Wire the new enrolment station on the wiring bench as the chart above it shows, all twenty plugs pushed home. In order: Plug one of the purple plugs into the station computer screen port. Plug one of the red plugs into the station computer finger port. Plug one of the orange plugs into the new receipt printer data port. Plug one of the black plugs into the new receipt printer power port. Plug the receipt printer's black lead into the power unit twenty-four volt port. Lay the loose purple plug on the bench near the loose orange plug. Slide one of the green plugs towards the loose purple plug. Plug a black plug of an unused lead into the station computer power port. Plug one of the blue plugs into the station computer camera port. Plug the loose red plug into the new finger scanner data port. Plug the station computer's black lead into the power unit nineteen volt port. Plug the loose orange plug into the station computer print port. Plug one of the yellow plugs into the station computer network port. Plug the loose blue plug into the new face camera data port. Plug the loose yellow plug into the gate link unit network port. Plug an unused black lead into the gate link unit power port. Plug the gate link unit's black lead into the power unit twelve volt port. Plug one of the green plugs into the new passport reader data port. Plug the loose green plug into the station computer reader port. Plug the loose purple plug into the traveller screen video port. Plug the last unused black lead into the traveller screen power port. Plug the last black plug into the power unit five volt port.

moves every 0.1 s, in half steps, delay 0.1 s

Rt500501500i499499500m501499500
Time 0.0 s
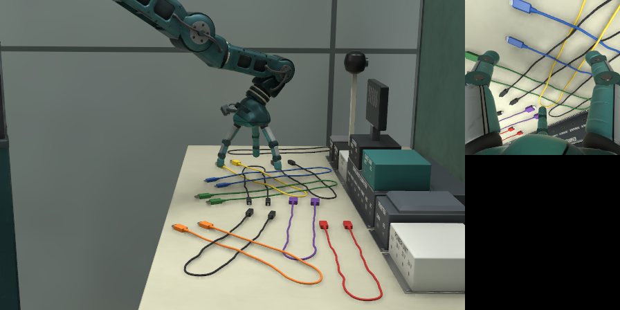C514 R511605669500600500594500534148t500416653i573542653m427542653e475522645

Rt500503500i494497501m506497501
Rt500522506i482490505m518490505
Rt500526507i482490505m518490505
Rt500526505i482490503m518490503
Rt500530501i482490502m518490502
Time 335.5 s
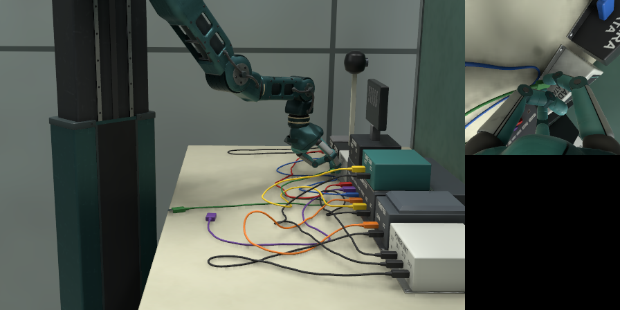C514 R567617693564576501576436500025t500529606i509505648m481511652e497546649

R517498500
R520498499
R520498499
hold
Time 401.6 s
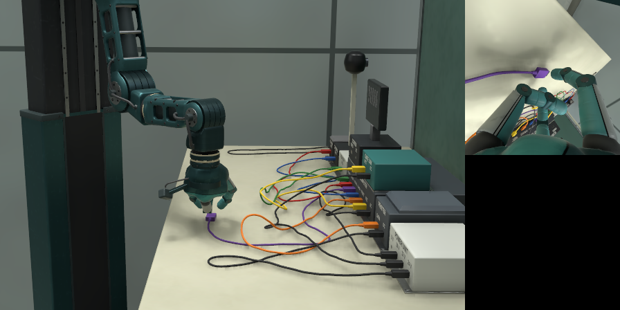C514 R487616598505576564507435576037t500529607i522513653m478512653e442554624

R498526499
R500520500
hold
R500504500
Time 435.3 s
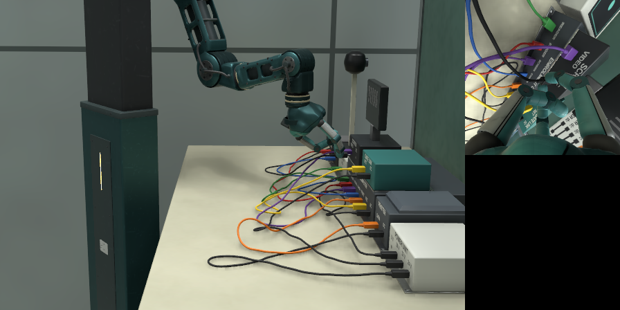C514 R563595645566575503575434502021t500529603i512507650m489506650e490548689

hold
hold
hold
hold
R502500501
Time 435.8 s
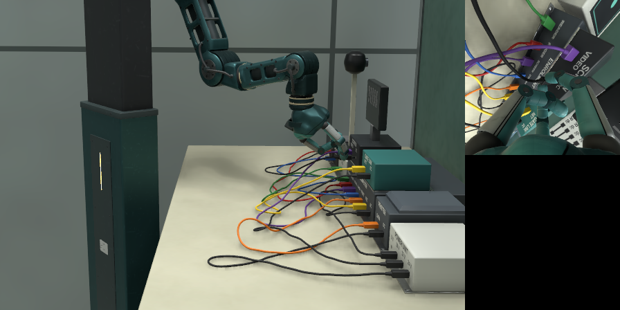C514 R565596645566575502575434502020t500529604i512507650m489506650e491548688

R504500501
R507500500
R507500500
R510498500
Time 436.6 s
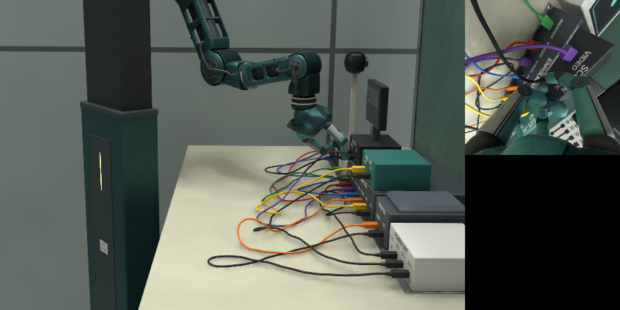C514 R566596645566575503575434502020t500529603i512507650m489506649e492547688

hold
R500500500
R494500501
R494502501
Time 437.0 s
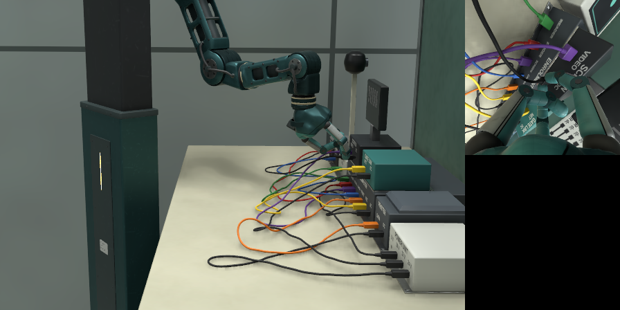C514 R566596645566575503575434502020t500529603i512507650m489506649e492547688

R497502501
R500502500
R504502501
R509500501
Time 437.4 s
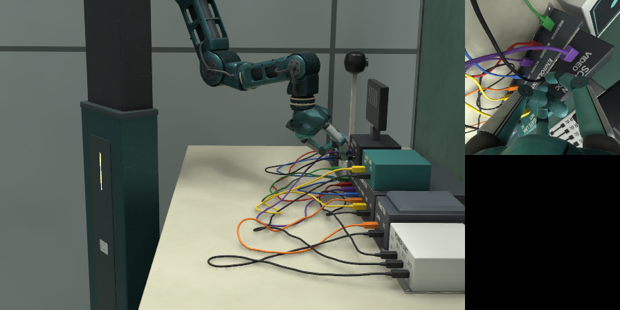C514 R565597645566575503575434502020t500529603i512507650m489506649e491548688

R512500501
R510500500
hold
hold
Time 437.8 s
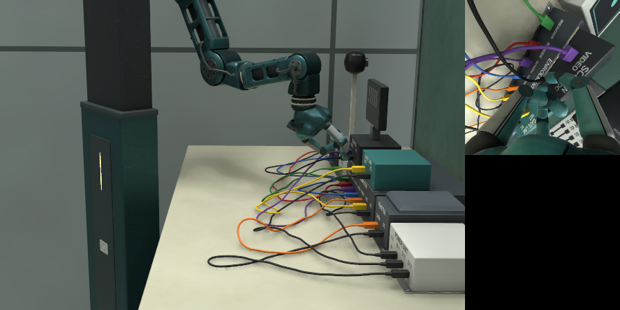C514 R566596645566575502575434502020t500529604i512507650m489506649e492547688

hold
R500500500
R494500501
R493500503
hold
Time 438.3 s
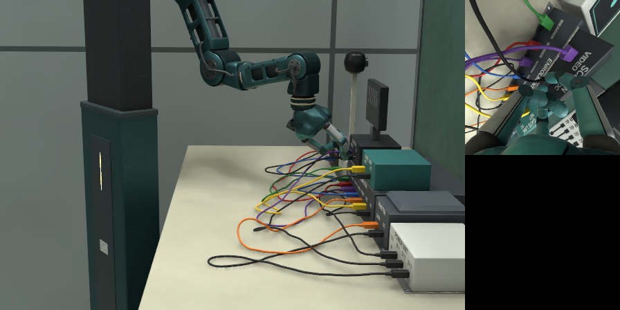C514 R565596645566575502575433502020t500529603i512507650m489506649e491548688

R502498501
R506498502
R509500501
R511500502
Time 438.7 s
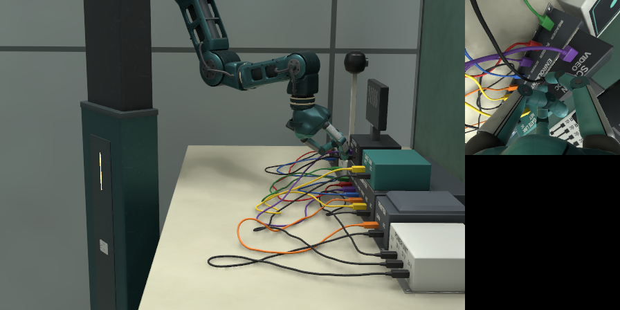C514 R565596646566575502575434502020t500529603i512507650m489506649e491548688

hold
hold
hold
R507500500
R511500498
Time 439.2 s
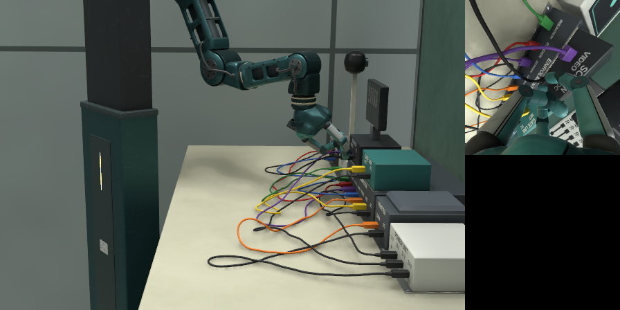C514 R566596646566575502575434502020t500529603i512507650m489506649e492547688

R517500500
R522500500498500499500
R526500501
R529500500t500500503
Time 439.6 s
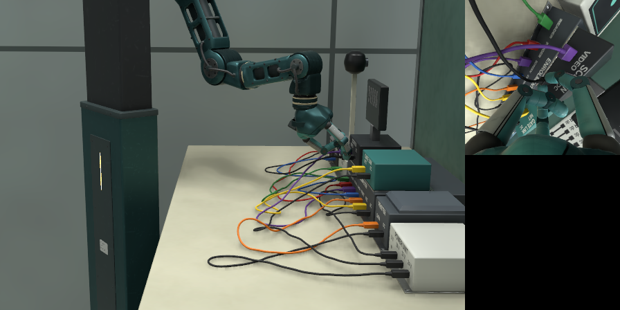C514 R567596645566575502575434502020t500529603i512507650m490506649e493547688

R529500500
R524502500t500500499
R523500501
hold
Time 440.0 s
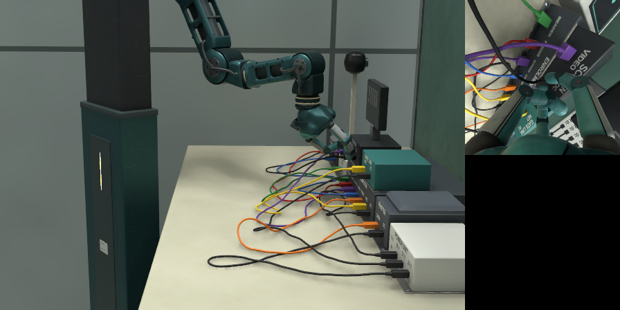C514 R568596645566575502575434502020t500529606i512507649m489506649e494546687

hold
hold
R512500501
R502500501
R502500501
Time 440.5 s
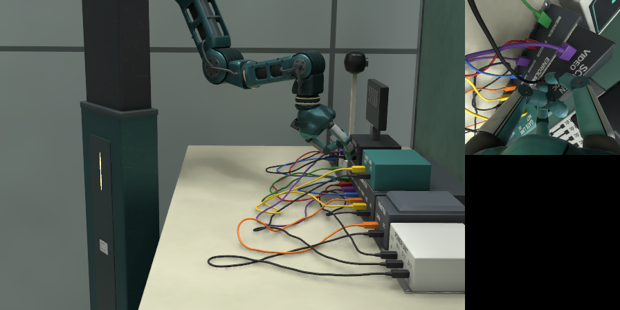C514 R568596645566575502575434502020t500529603i512507649m489506649e494546687

hold
hold
hold
Ri502501499m498501499
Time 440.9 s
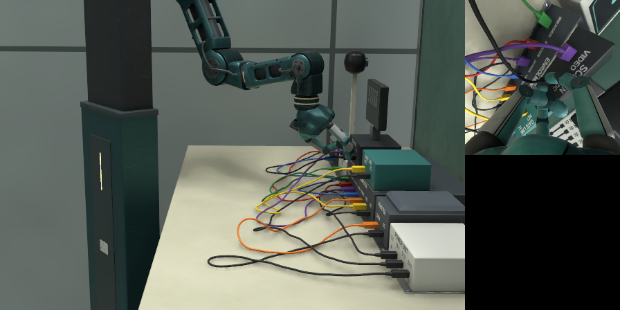C514 R568596645566575502575434502020t500529603i512507650m489506649e493547688

Ri507504499m493504499
Ri507504499m493504499
Rt500500501i507504499m493504499
Ri504502501m494503501
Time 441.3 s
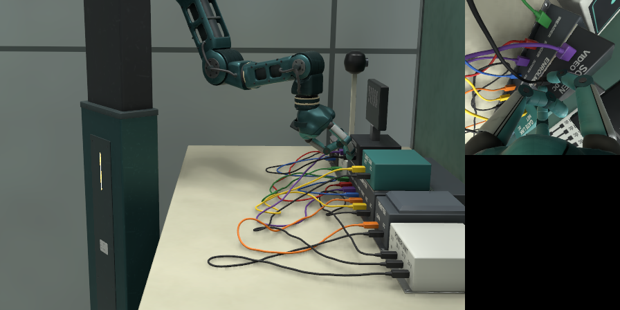C514 R568596646567575502575433502028t500529603i516510649m485509648e493547688

Rt500500502i500500503m499501503
Rt500500502i497498502m502499502
Rt500500502i497498502m504498502
Ri498499501m502499502
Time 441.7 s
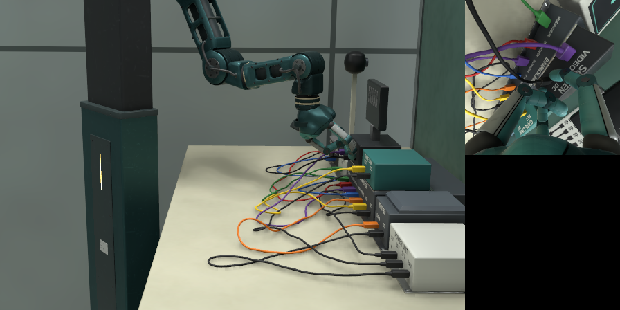C514 R568596646567575502575433502033t500529605i519511651m481511650e493547688

Rt500500501
Ri500500501
hold
R497498501
R493484500
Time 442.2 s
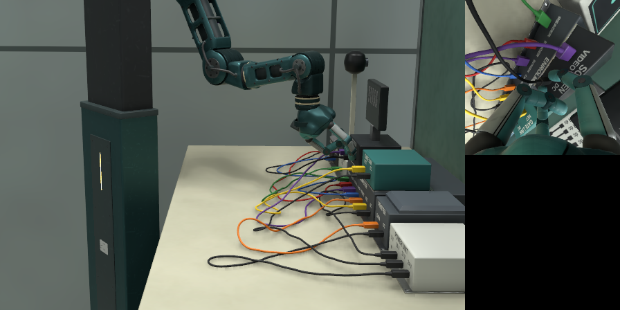C514 R568596645567575502575433502030t500529607i518510652m482510652e493547688

R487468505
R472464527501502498500
R458470554501502496500
R453480587502502494500
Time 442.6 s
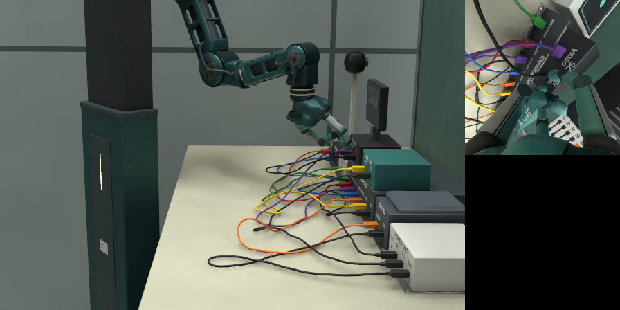C514 R564591649567574501574433501030t500529607i518510652m482510652e491548689

R458488607501502496500
R469500620501500496500
R482510623499496497500
R489516623501492498500
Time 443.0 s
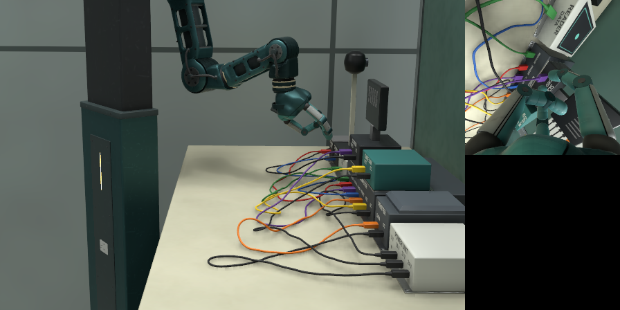C514 R556589670569572501572431501030t500529607i518510652m482510652e478554703

R493518621501488498500
R493518621503486499500
R494518622502484501500
R494516622502482501500
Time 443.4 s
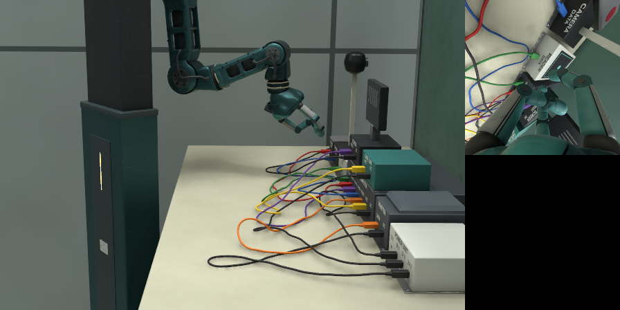C514 R555592695569572506572430506030t500529607i518510652m482510652e468556712

R495516620502478501500
R498516620502474501500
R500518621501472503500
R503518620501470503500
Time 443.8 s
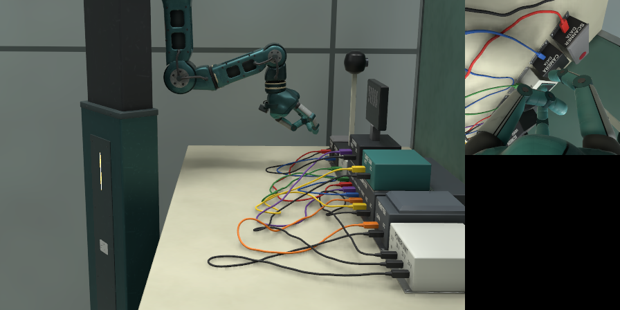C514 R554595720567573516571431517030t500529607i518510652m482510652e463556713

R507518621501466503500
R515520619501464503500
R523520619501462503500
R531522618501462503500
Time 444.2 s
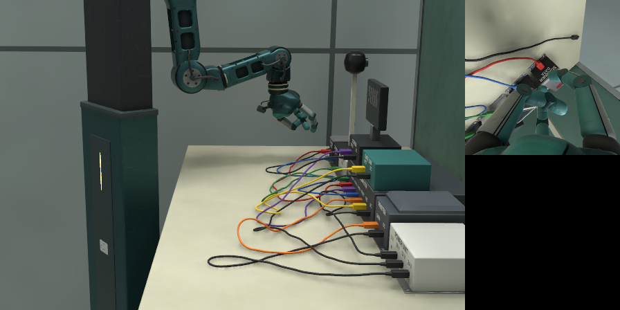C514 R555600745560574530566433534030t500529607i518510652m482510652e469556714

R539524614499464502500
R552528605499470502500
R562530593498476503500
R567528575498482503500
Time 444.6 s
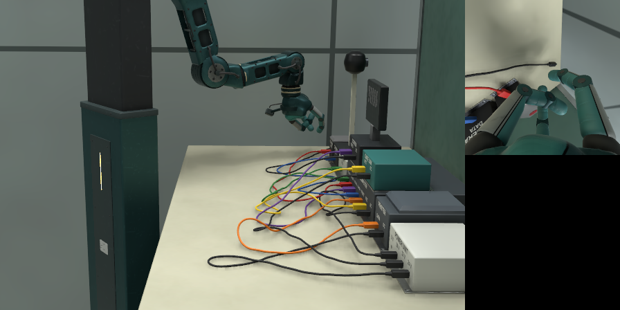C514 R564605768551575542557434549030t500529607i518510652m482510652e483553722

R567522558499486502500
R558518539502490501500
R545512526
R530510516499498502500
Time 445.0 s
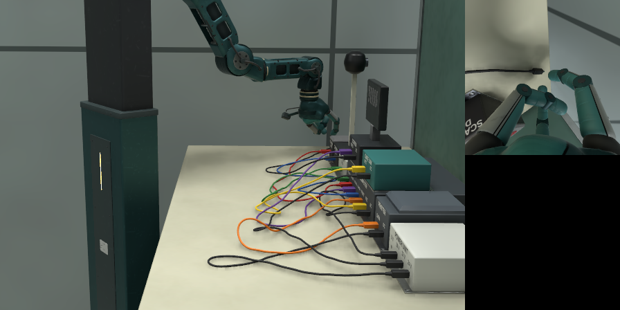C514 R576610780546576546554435554030t500529607i518510652m482510652e500546732

R521506512
hold
R503500502
hold
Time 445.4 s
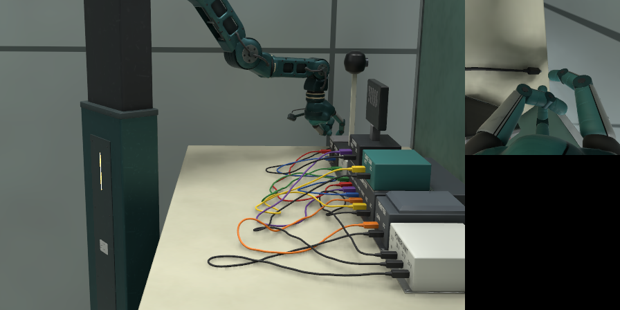C514 R580611782545577546554436555030t500529607i518510652m482510652e506541735

hold
R503516492500498500500
R505532489
R505538489500498500500
R505536493
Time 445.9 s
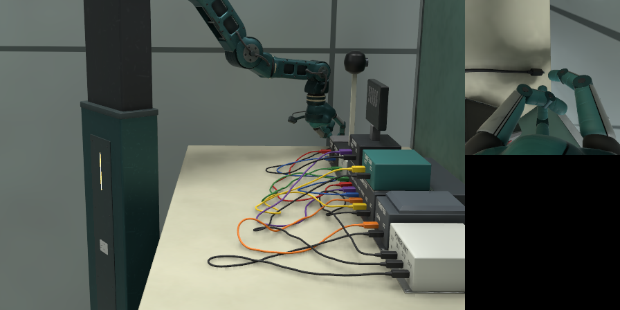C514 R580614781544577546553436555030t500529607i518510652m482510652e508541735

R503528495
R501520498
R498510499
hold
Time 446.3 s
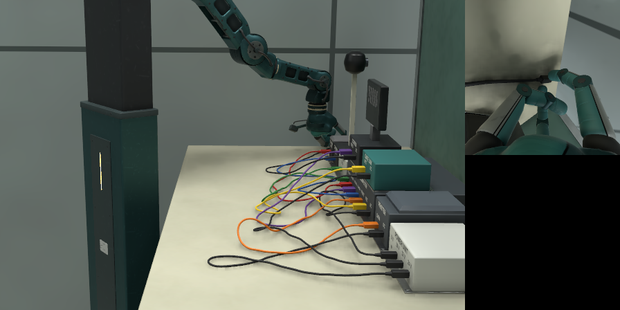C514 R581620780544577547553436555030t500529607i518510652m482510652e510538736

hold
hold
Ri493496501m507496501
Ri485491492m515491492
Ri485491492m515491492
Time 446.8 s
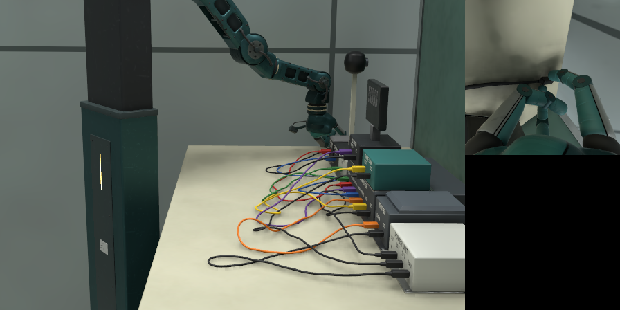C514 R581620780544577547553436555029t500529607i517510653m483510653e510538736

Ri485491491m515491491
Ri485491491m515491491
hold
Rm514492490
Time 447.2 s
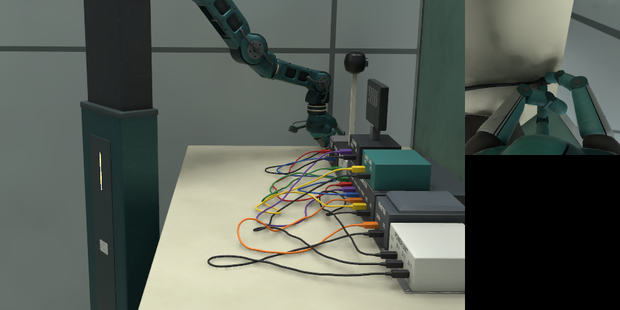C514 R581620780544577547553436555021t500529607i512507651m489506651e510538736

Rt500500499i485491490
hold
hold
hold
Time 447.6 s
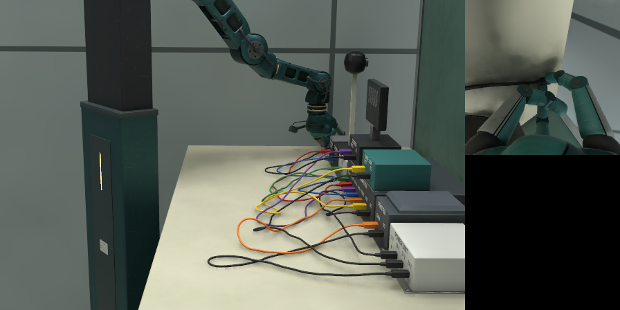C514 R581620780544577547553436555021t500529606i512507651m489506650e510538736

R500492500
R497482501
R490470500
R478462500
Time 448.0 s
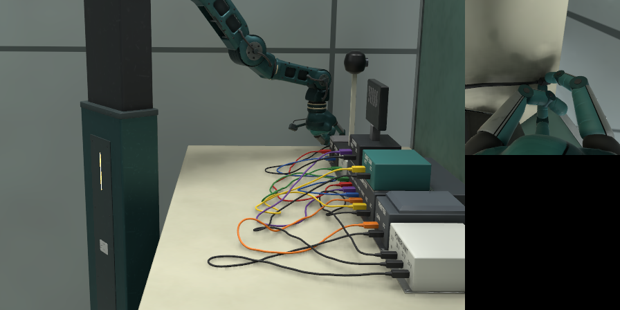C514 R581618780544577547553436555021t500529606i512507651m489506650e509539735

R462454499
R447448493
R435446478500496500500
R430446464500494500500
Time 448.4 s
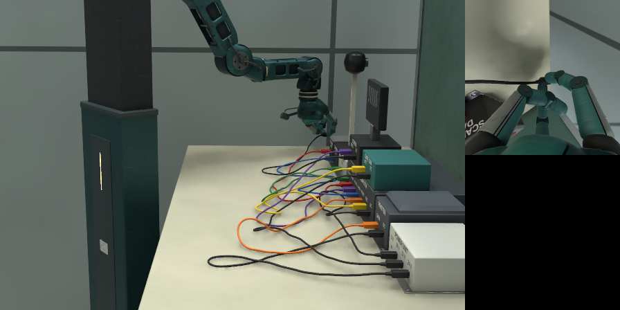C514 R572608779544577546553436556021t500529606i512507651m489506650e500546732

R436450452500492500500
R444456447500490500500
R457466446500490500500
R466476450500492500500
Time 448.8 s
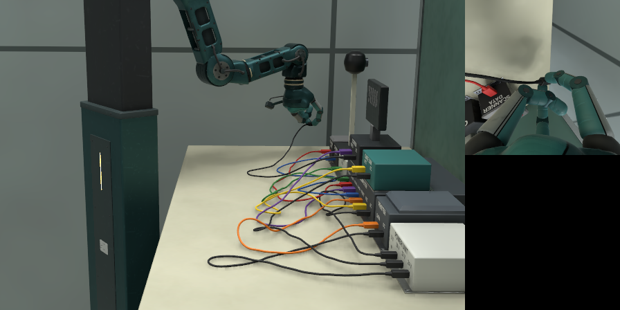C514 R559598769542577549549436559021t500529606i512507651m489506650e487552724

R476482457502494501500
R484488467500494500500
R492494483500496500500
R497498493
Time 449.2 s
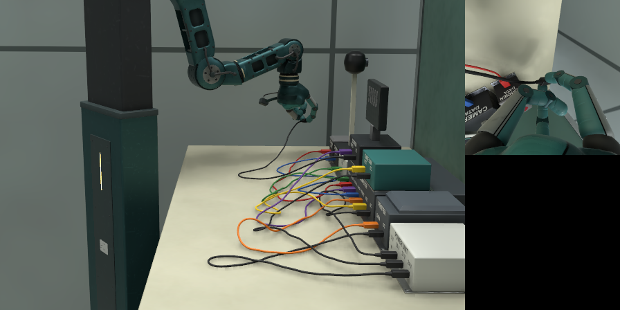C514 R555595761539577551547436561021t500529606i512507651m489506650e481554720

hold
hold
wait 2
B500500499
B495500494
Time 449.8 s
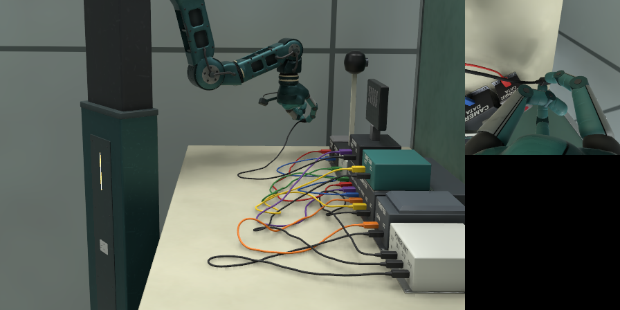C514 R555595761539577551547436561020t500529606i512507651m489506650e480554719

B487500485
B476500476
R496496495 B466501469
R495496494 B456501461
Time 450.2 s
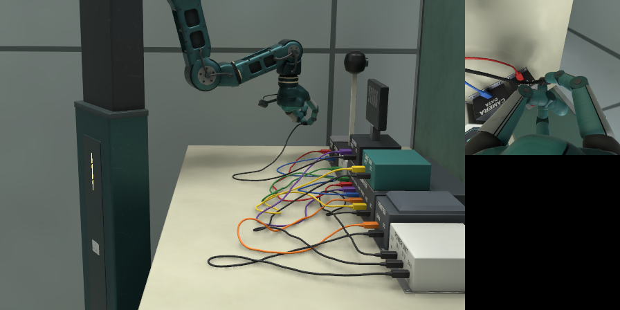C514 R554595750542577548551436558021t500529606i512507651m489506650e477554715

B448501452
R497498498 B442502444
B437502435
B432503429
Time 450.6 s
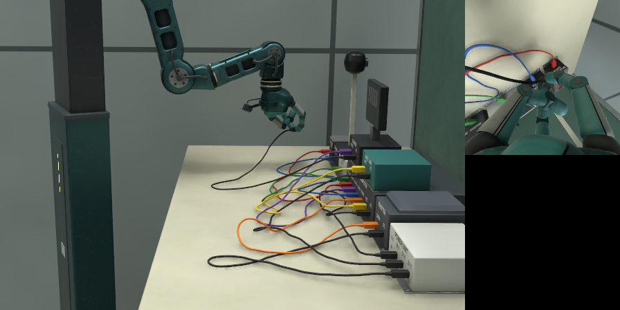C514 R541595720550577541559436548021t500529606i512507651m489506650e462554699

B429503424
B427504420
R496498499 B428504420
B430504421
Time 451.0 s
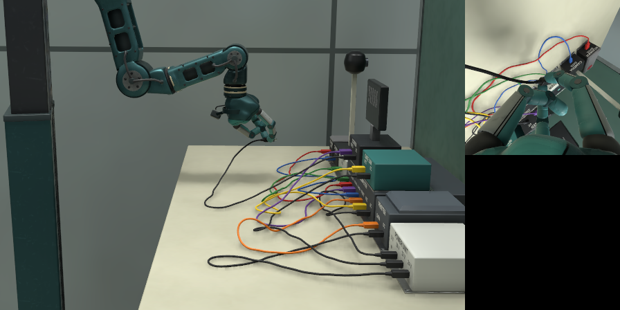C514 R518595685557577529568436534021t500529606i512507651m489506650e436554682

R501500503500502500500 B434504425
B438503430
B444503437
B451502444
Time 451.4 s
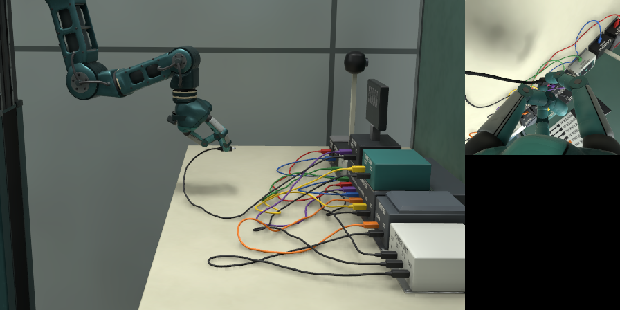C514 R489595657562576517574435519021t500529606i512507651m489506650e408554671

B460502454
R503502502 B470501465
B480500476
R508502503 B490500488
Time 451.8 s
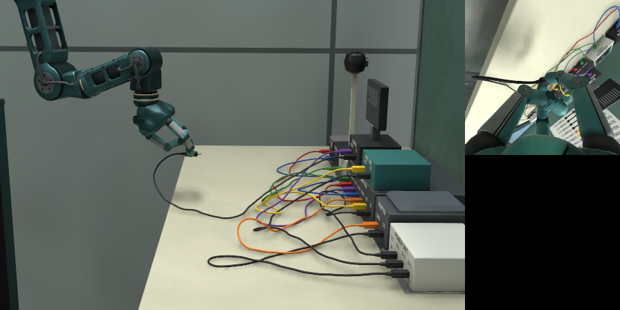C514 R470595643564576509576435510020t500529606i512507651m489506650e390554667

R508502503499498502500 B500500492
B511500489
B521500480
B531499470
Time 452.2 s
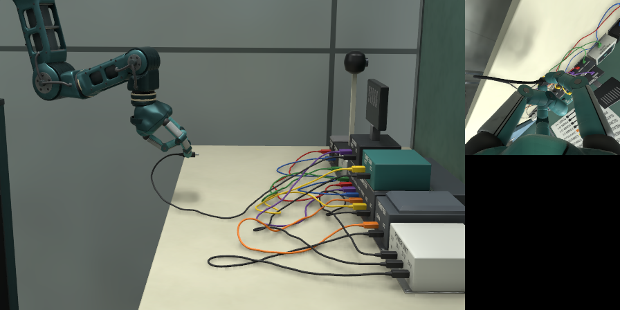C514 R471594642564576507576436509021t500529606i512507651m489506650e389554666

R505504496 B540498461
B548498455
B555497451
B562497446
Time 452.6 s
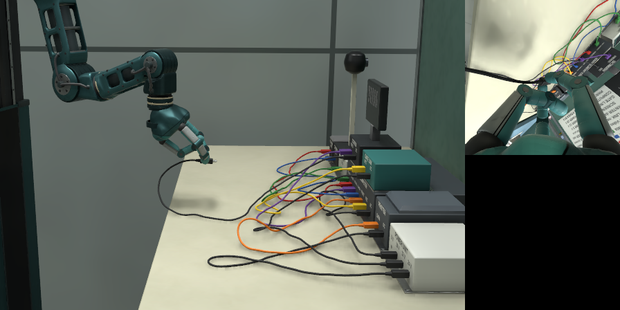C514 R483595625564577501577436501021t500529606i512507651m489506650e403554660

R501500498 B567496442
B571496440
R501500496500502500500 B572495437
R499500497 B574495437
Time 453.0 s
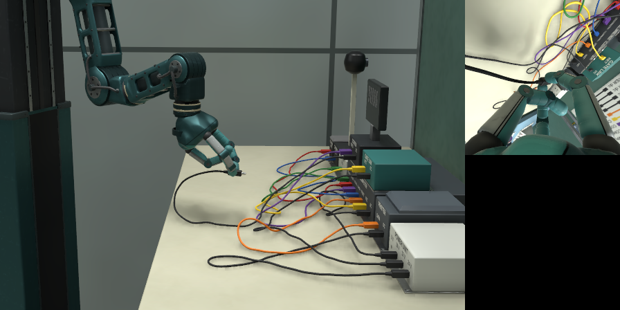C514 R500595598563577490576436488021t500529606i512507651m489506650e425554646

B573495438
B571496441
B567496443
B562496447
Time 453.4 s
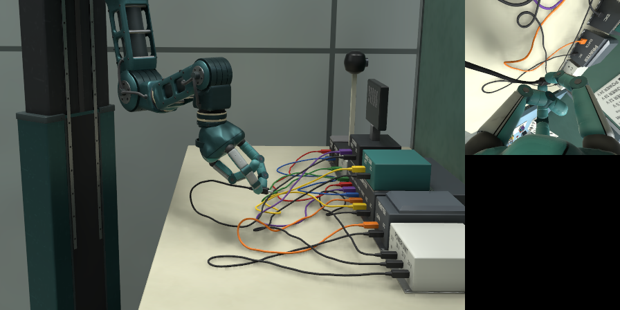C514 R512595565560577478572436474021t500529606i512507651m489506650e447554626

B557497452
B549498460
B541498467
R498498503 B532499473
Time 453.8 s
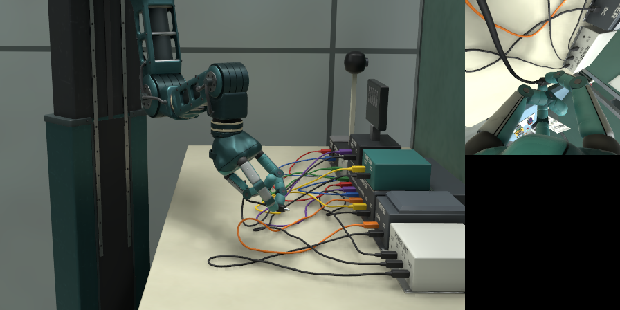C514 R518595540557577470568436465020t500529606i512507651m489506650e462554608

B522499482
R499498504 B512499491
hold
hold
